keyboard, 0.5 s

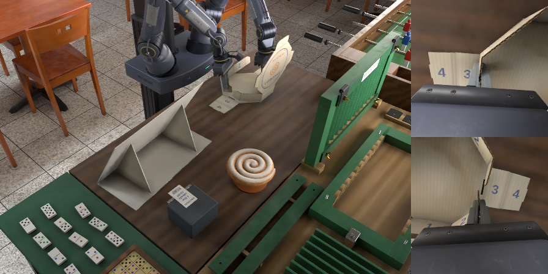R 92 996 1416, 18 97 -15, -42 -6 -91, 2. L 281 1031 1551, 7 100 -6, -65 0 -76, 2. Base. Camera 1046, 0 68 74, 100 0 0

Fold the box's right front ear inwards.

R> d63 r6 w41 k2 q9 j1 x1 L> x2
